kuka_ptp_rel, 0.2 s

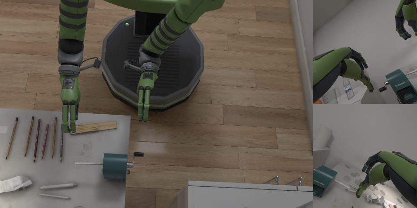R joints -26 40 -42 120 -12 -48 12, 731 -278 968, 57 1 -82, 82 -1 57, 60, tips 15 3 146, 23 78 144, 7 78 144. L joints -27 66 2 114 25 -97 -22, 681 -56 931, 87 0 -50, -50 0 -87, 55, tips 15 -6 146, 23 -75 143, 6 -76 144. Torso joints 476. Camera 1112 -75 2015, -40 5 -91, -3 100 7

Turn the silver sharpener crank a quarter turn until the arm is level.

END
